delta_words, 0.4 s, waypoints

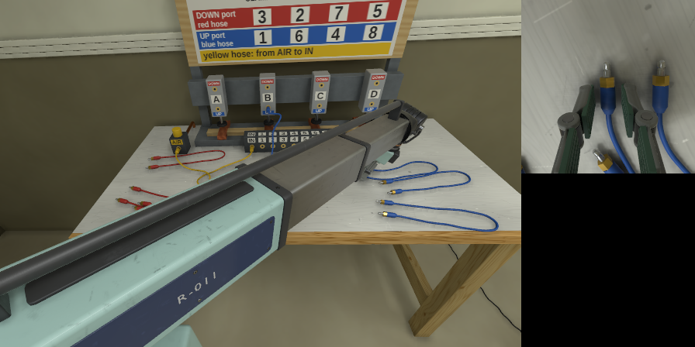R 329 544 662, -29 95 15, 45 0 90, 26. Base. Camera 563, -3 62 78, 100 5 0

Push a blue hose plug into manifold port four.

R right 0 cw 1 close 26 B500500500
